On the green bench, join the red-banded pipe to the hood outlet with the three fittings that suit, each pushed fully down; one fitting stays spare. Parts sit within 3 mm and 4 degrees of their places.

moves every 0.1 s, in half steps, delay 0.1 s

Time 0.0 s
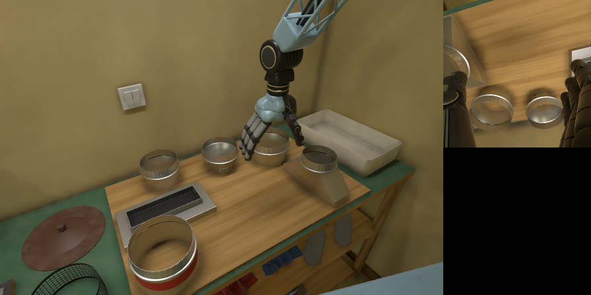C534 R537614417500600500402500478152t500408676i530590678m500590678r470590678e576459349

hold
R504500501t500503500i500497500m500497500r500497500
R508500503t500505500i500495500m500495500r500495500
R516502508
R526504511t500501500i500501500m500501500r500501500
R538508517498508499500t500507502i500497501m500497501r500497501
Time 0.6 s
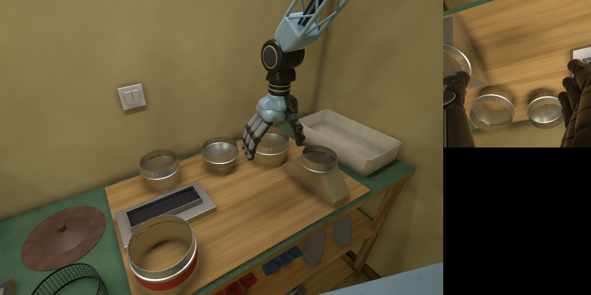C534 R539614418500600500402500479150t500412676i530585678m500585678r470585678e576459349

R550510521500520500500t500500499i500498500m500498500r500498500
R559512524500534500500t500503501i500498500m500498500r500498500
R567512527500548500500t500511502i500495501m500495501r500495501
R570514530500560500500t500501500i500501500m500501500r500501500
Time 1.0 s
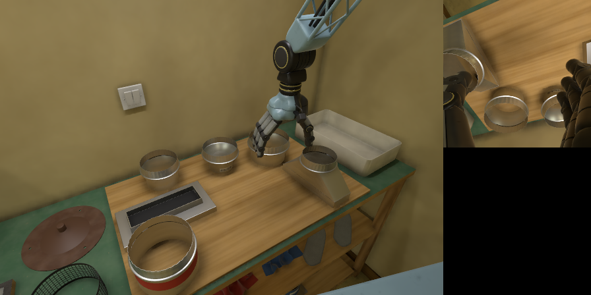C534 R548616422500600500400500491146t500415677i530584679m500584679r470584679e580461351

R571516533501566498500t500506502i500497501m500497501r500497501
R570516530501570498500t500494498i500502499m500502499r500502499
R568518530501572498500
R570518530500570500500
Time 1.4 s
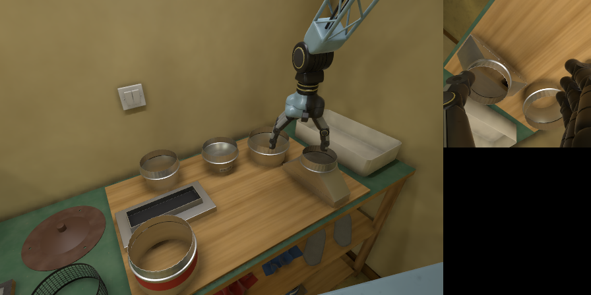C534 R563619428500600500407500536139t500419678i530582679m500582679r470582679e581463354

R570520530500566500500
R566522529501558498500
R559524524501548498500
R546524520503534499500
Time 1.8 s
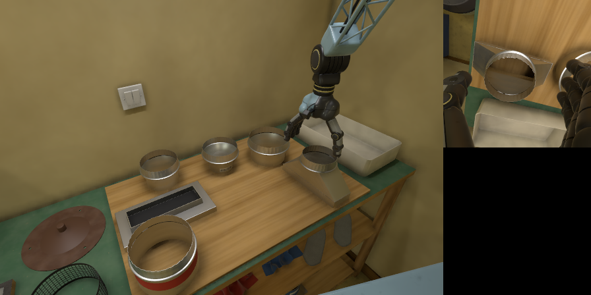C534 R575622434500600499430500572146t500415676i530584678m500584678r470584678e582467358

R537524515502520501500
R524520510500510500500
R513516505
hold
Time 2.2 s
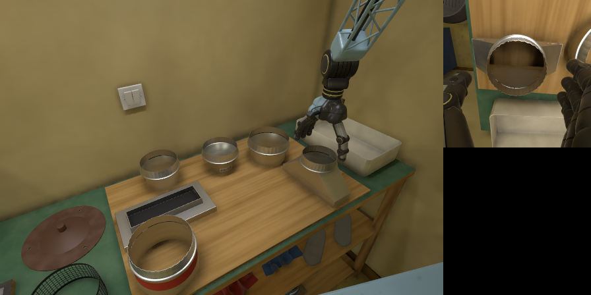C534 R585628438500600500448500586146t500414676i530584678m500584678r470584678e584471362

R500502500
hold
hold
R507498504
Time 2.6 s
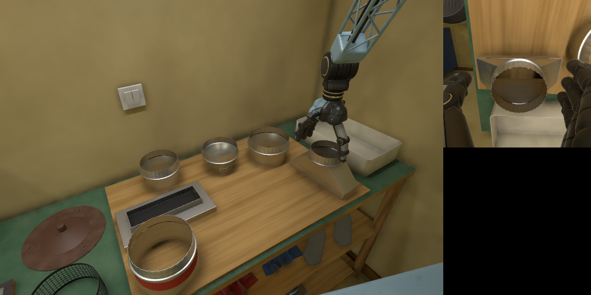C534 R585629438500600500449500586146t500414676i530584678m500584678r470584678e584472363

R518498510
R531510521500498500500
R537528527500496500500
R530550525500496500500
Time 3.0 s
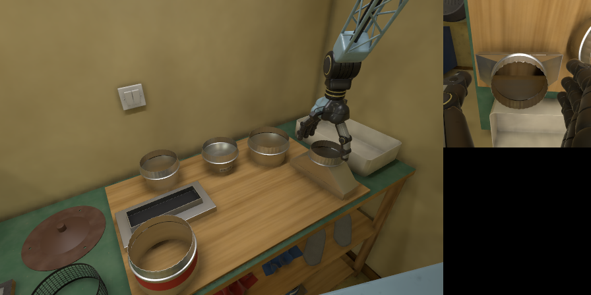C534 R588629440500600500448500585146t500414676i530584678m500584678r470584678e586473364

R518560515502496501500t500502500i500499500m500499500r500499500
R507550504
R502532501t500507502i500497501m500497501r500497501
R500514500t500500499i500499500m500499500r500499500
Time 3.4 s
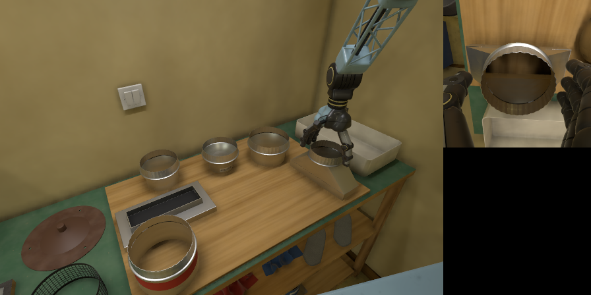C534 R593640444500600500446500584144t500416676i530583678m500583678r470583678e590481371

Rt500501500
Rt500509502i500495501m500495501r500495501
Rt500499499i500500499m500500499r500500499
Rt500499500i500501500m500501500r500501500
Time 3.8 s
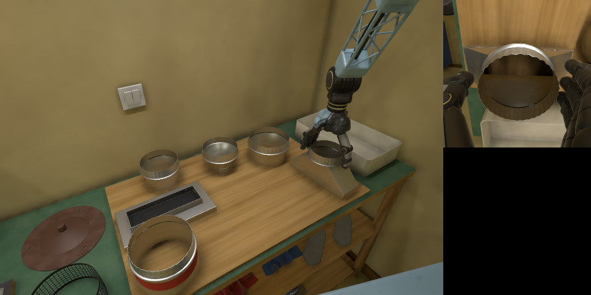C534 R593642444500600500446500584138t500419677i530581679m500581679r470581679e590482372

R503498503500498500500t500508501i500496501m500496501r500496501
R508496507t500498499i500499500m500499500r500499500
R513496511t500503500i500498500m500498500r500498500
R512498508t500494498i500502499m500502499r500502499
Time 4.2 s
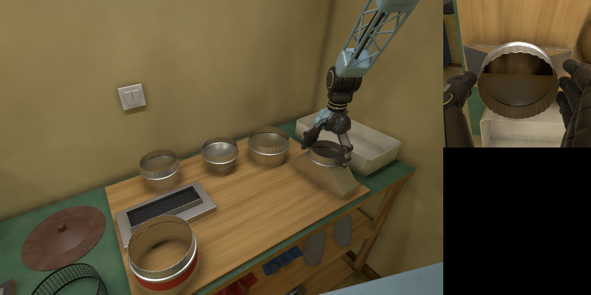C534 R594641445500600500445500584131t500424678i530578679m500578679r470578679e590482372

R508498507t500496499
hold
hold
hold
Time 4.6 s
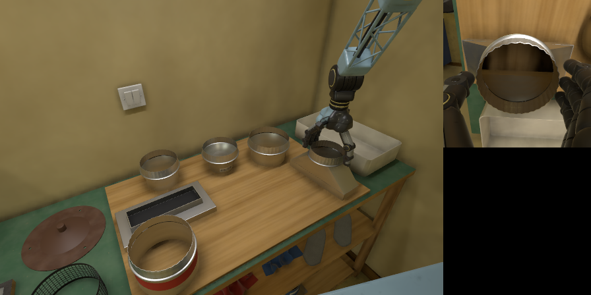C534 R595641446500600500445500584138t500419676i530580678m500580678r470580678e591483372

Rt500504500i500497500m500497500r500497500
Rt500508500i500494500m500494500r500494500
Rt500511500i500491500m500491500r500491500
Rt500509500i500490500m500490500r500490500
Rt500506500i500489500m500489500r500489500
Rt500494500i500489500m500501500r500489500
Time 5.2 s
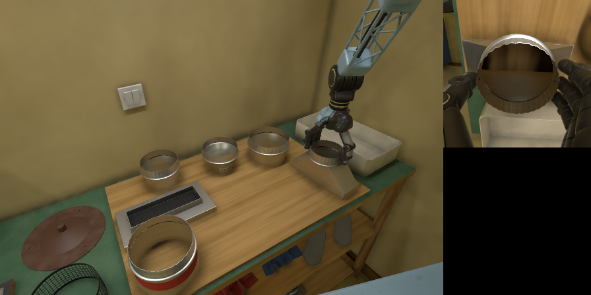C534 R595641446500600500445500584120t500428676i530571678m500571678r470571678e591483372

Rt500493500i500489500r500489500
R501500498i500502500r500489500
Rt500507500i500499500m500497500r500499500
Rt500520501i500494500m500491501r500497500
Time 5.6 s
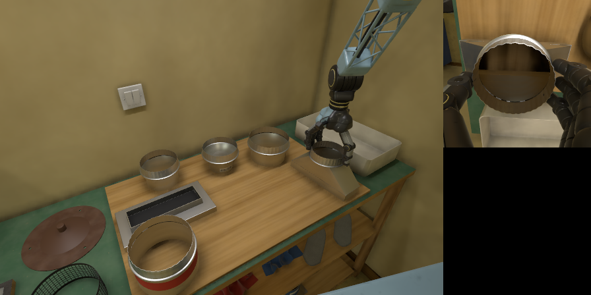C534 R595641446500600500445500584127t500422676i530563678m500572678r470558678e591483372

Rt500531501i500487500m500486501r500492500
Rt500530501i500485500m500486501r500485500
Rt500531500i500481500m500483501r500481500
Rt500531500
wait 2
R502490501
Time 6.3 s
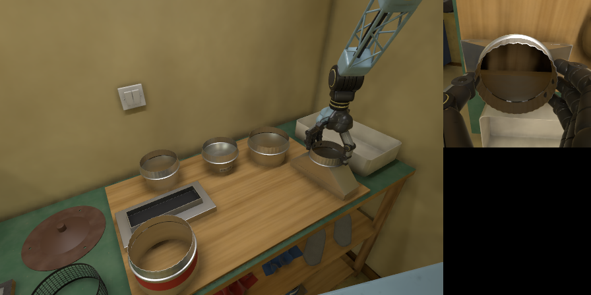C534 R595641446500600500445500584117t500428676i530562678m500568678r470559678e591483372

R504476501
R508450503500498500500
R512428502500496500500
R517404506500492500500
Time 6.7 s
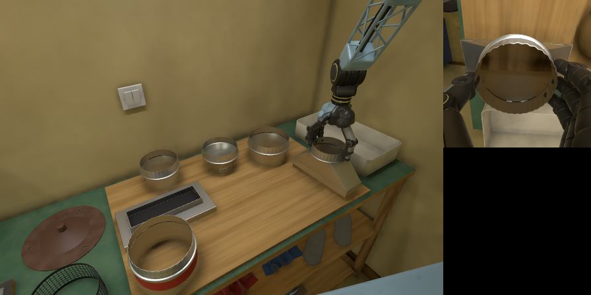C534 R596635446500600500444500583117t500428676i530562678m500568679r470559678e592480370

R515394505500486500500
R499392502500482500500
R477402494498480499500
R440426484498478499500
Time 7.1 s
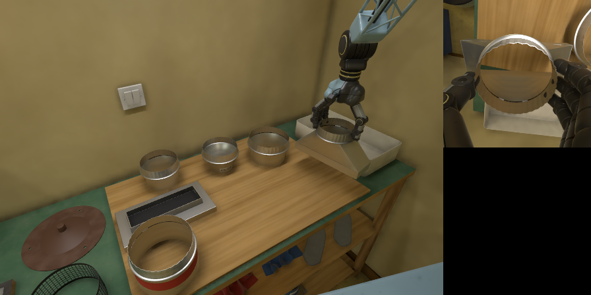C534 R598614447500600501436499577117t500428676i530562678m500568679r470559678e593470360

R412452479498478499500
R395472473500476500500
R391482471500474500500
R392490470500472500500
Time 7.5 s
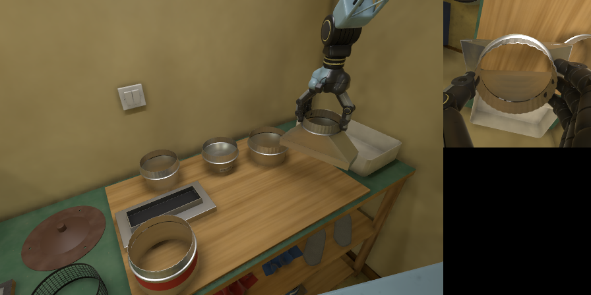C534 R580605442500600501424500565117t500428676i530562678m500568679r470559678e587463353

R390494469497470501500
R390498471497470501500
R392500470499470502500
R392504470500468500500
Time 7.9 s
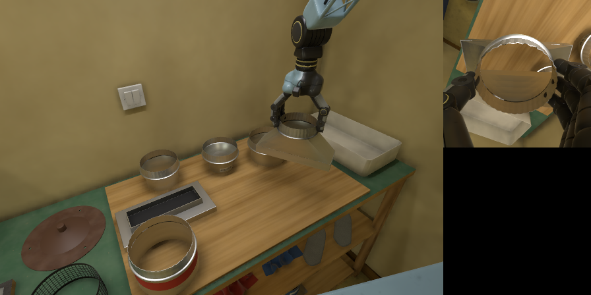C534 R558604436500600500412500548117t500428676i530562678m500568679r470559678e579460350

R391506467500468500500
R390508469499468502500
R392508470499468502500
R394510470499466502500
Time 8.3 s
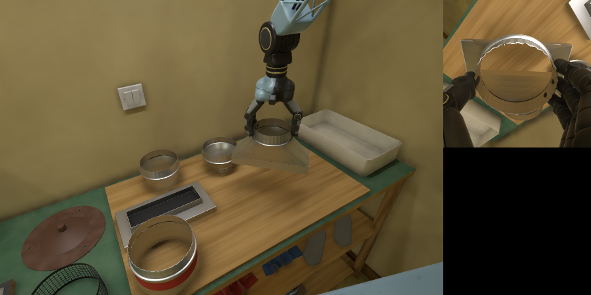C534 R535606430500600500404500527117t500428676i530562678m500568679r470559678e571460350

R392510470500466500500
R393512468500468500500
R393514468502468501500
R393516468501470503500
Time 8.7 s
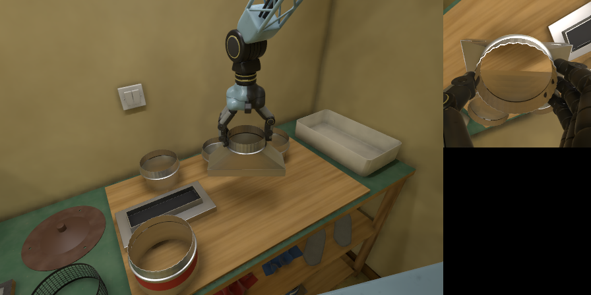C534 R513609423500600500400500503117t500428676i530562678m500568679r470559678e563463351

R395514468499470502500
R393516468499470502500
R395518468500470500500
R395518468500472500500
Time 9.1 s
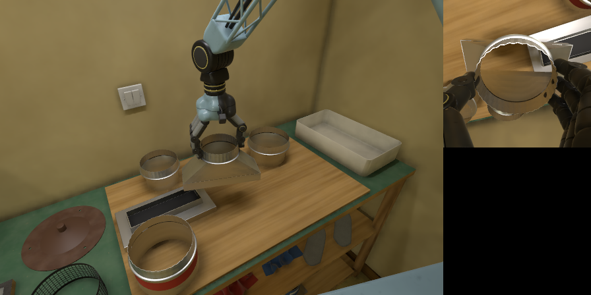C534 R491612417500600500402500481117t500428676i530562678m500568679r470559678e553467354

R395520466500474500500
R395520466501476503500
R395522466501478503500
R395524466501480503500
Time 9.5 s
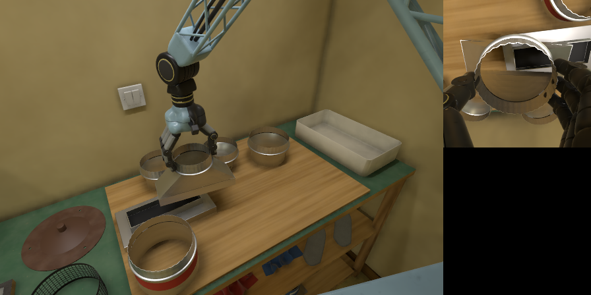C534 R469617410500600500407500464117t500428676i530562678m500568679r470559678e541473356

R397526467500482500500
R410526472500484500500
R427526477502488501500
R453522484501494503500
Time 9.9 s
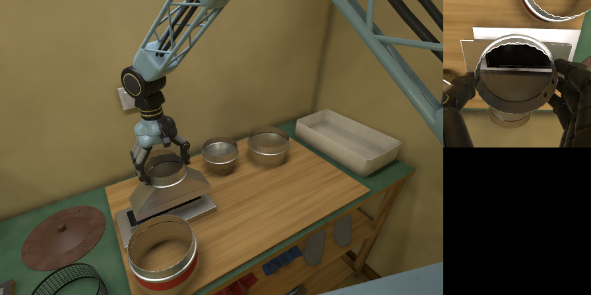C534 R451622404501600499412500453117t500428676i530562678m500568679r470559678e529481357

R474516489
R489506496
hold
hold
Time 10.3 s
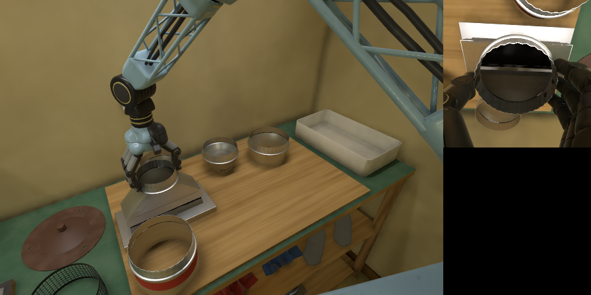C534 R444626402500600500413500451117t500428676i530562678m500568679r470559678e524485357

hold
R502498501500498500500
hold
R503502499500500500500
R503506497500502500500
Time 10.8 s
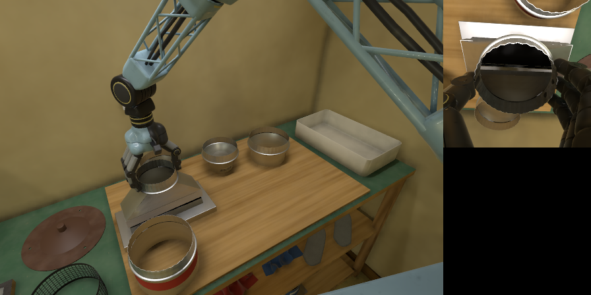C534 R444626402500600500413500450117t500428676i530562678m500568679r470559678e524485357

R503510497
R501510498
R500510500
R500508500
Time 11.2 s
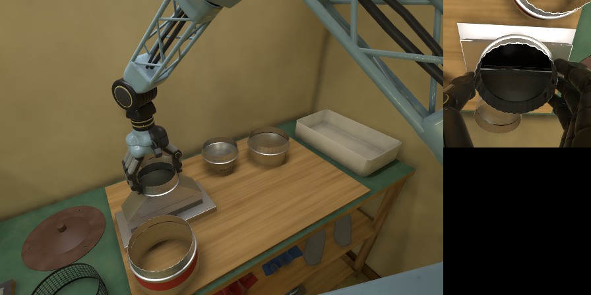C534 R444628402500600500413500451117t500428676i530562678m500568679r470559678e523486358

R500508500
R500510500
R500510500
R501510498
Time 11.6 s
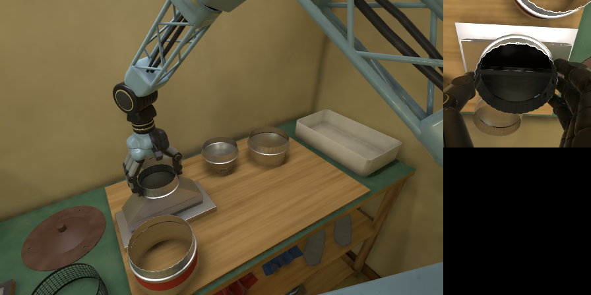C534 R444631402500600500413500451117t500428676i530562678m500568679r470559678e522488358

R501510498
R501510498
R500510500
R500510500
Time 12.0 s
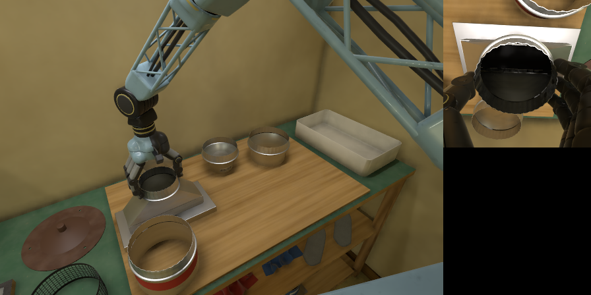C534 R444633402500600500413500451117t500428676i530562678m500568679r470559678e522489359

R501510498
R501508498
R501512498
R501516498
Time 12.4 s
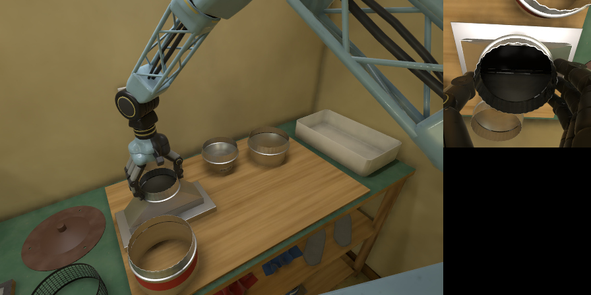C534 R445635402500600500413500451117t500427676i530562678m500567679r470559678e521490359

R500498500
Rt500533500m500486500r500483499
hold
hold
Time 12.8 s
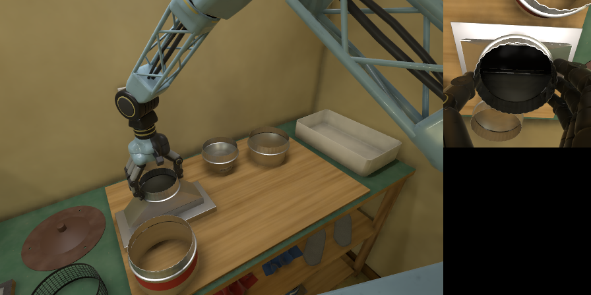C534 R444635402500600500413500451117t500427676i530561678m500567678r470559678e521490359

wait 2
R501500498t500525501i500488500m500488501r500488500
Rt500517502i500494501m500496501r500495501
Rt500496501i500519499m500518498r500514499
Rt500468491i500535494m500534492r500542492
Rt500457483i500545487m500545484r500545488
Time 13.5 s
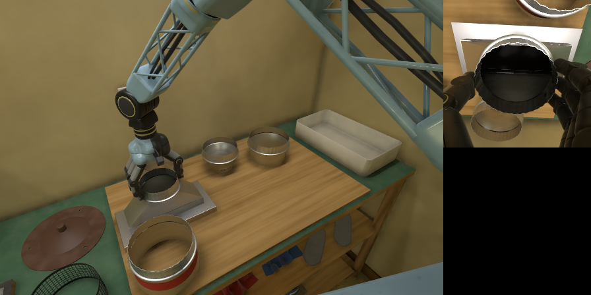C534 R445635402500600500413500451121t500427676i530565679m500571678r470562679e521490359

Rt500463482i500537484m500532485r500541484
Ri500524487m500519489r500524487
Rt500489492i500512492m500508494
hold
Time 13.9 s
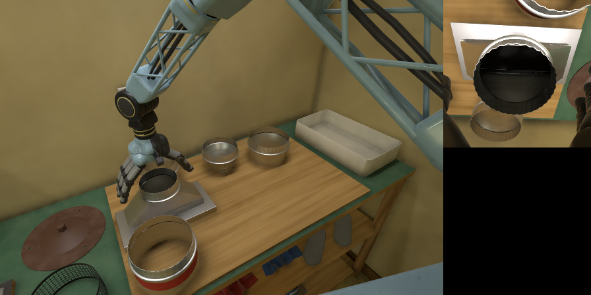C534 R444635402500600500413500451152t500387661i530614664m500615663r470614664e521490359

hold
R500490500t500502502i500499501m500498501r500499501
R500476500t500506506i500494503m500494503r500494503
R499454502t500510508i500491505m500491505r500491505
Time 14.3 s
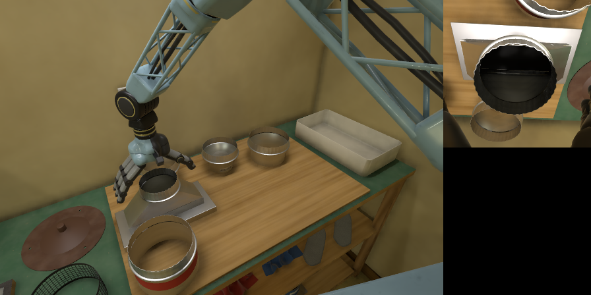C534 R444634402500600500413500451152t500381657i530618660m500618660r470618661e521490359

R499436508t500511509i500489507m500490507r500489507
R492430535t500512509i500489508m500489508r500489508
R484438564t500512508i500489508m500489508r500489508
R476470589t500505504i500493505m500493505r500495504
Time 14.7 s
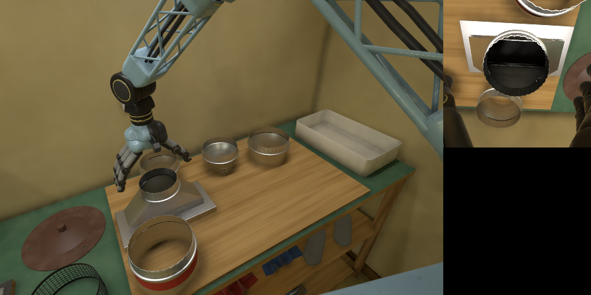C534 R444623404499600500413500451152t500392666i530607668m500607668r470606668e524485357

R472500600t500504503i500495503m500495503r500495503
R471524604t500500501i500499500m500499500r500499500
R471538602t500507503i500496502m500496502r500495503
R473548597t500503502i500500501m500500501r500499501
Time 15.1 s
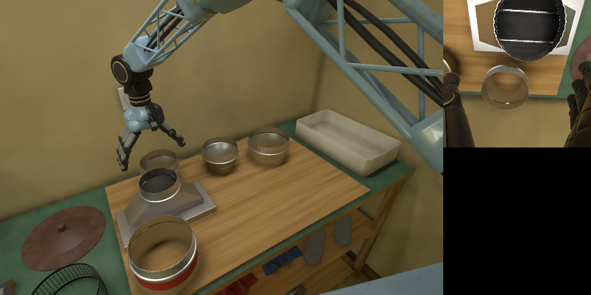C534 R438620424500600499413500451152t500398671i530599673m500599673r470599673e522497365

R475554591t500503501i500502499m500502499r500501499
R478556577t500507503i500499500m500499500r500499500
R484554560t500500499i500498501m500498501r500498501
R490542537t500498500
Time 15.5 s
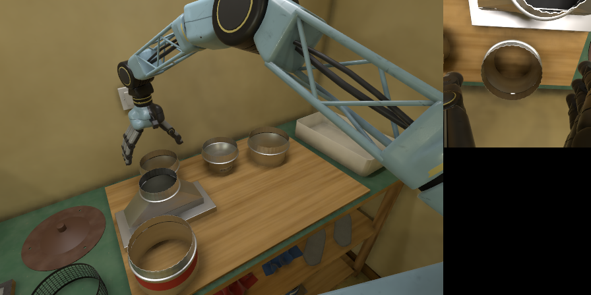C534 R434630442500600499413499451152t500403673i530599673m500599673r470598673e515519372

R495528520t500496498r500499501
R497514508
hold
hold
